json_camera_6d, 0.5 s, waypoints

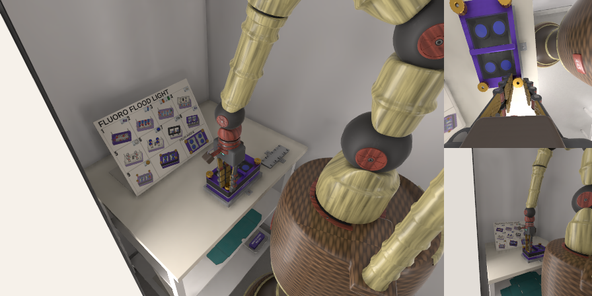R 22 119 891, 0 76 65, 68 48 -56, 25. Base. Camera 775, 0 -75 -66
{"arm": {"position": [0.022, 0.119, 0.891], "rotation": [0.737, -0.446, 0.509, 0.676, 0.480, -0.559], "gripper": 0.025}, "base": [0.000, 0.000, 0.000]}

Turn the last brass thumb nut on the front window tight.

{"arm": {"position": [0.023, 0.118, 0.892], "rotation": [-0.119, -0.654, 0.747, 0.993, -0.082, 0.087], "gripper": 0.033}, "base": [0.000, 0.000, 0.000]}
